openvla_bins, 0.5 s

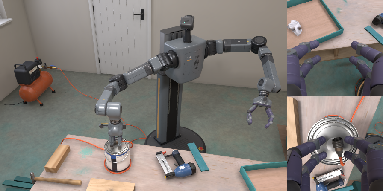R -161 282 1569, -2 78 63, -2 -63 78, 45, tips 22 -32 176, 22 32 176, -22 32 176, -22 -32 176. L 721 176 1650, -26 94 -21, -93 -19 30, 78, tips 22 48 176, 22 -49 176, -22 -49 176, -22 49 176. Camera 2047, -1 -84 -54

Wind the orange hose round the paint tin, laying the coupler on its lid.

128 118 120 128 128 128 74 128 128 128 128 128 128 128 127 128 128 128 128 128 128 128 128 128 128 131 128 128 128 128 128 128 128 128 128 128 128 128
